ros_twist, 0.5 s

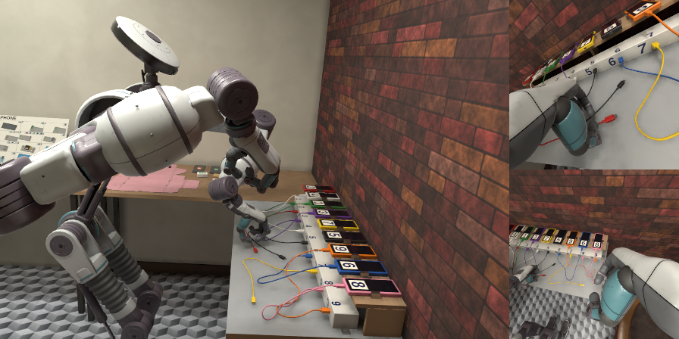R 450 -490 418, -34 49 -80, 90 -6 -42, 10, tips 24 37 133, 26 80 135, 9 55 93. L 508 -15 24, 3 1 -100, -93 -36 -3, 3, tips 24 -41 134, 26 -75 136, 9 -54 93. Base. Camera 435 -1366 707, 4 96 -28, 100 -2 6

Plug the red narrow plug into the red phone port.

right_twist: {linear: {x: 0.000, y: 0.000, z: 0.000}, angular: {x: 0.00, y: 0.00, z: 0.00}}
right_gripper: {position: 0.010}
right_thumb: {thumb_x: 0.000, thumb_y: 0.000, thumb_z: 0.000}
right_index: {index_x: 0.000, index_y: 0.000, index_z: 0.000}
right_middle: {middle_x: 0.000, middle_y: 0.000, middle_z: 0.000}
left_twist: {linear: {x: 0.012, y: -0.043, z: -0.029}, angular: {x: 0.00, y: -0.02, z: 0.02}}
left_gripper: {position: 0.006}
left_thumb: {thumb_x: -0.001, thumb_y: 0.005, thumb_z: 0.001}
left_index: {index_x: 0.000, index_y: -0.004, index_z: 0.000}
left_middle: {middle_x: 0.000, middle_y: 0.000, middle_z: 0.000}
cmd_vel: {linear: {x: 0.000, y: 0.000}, angular: {z: 0.000}}
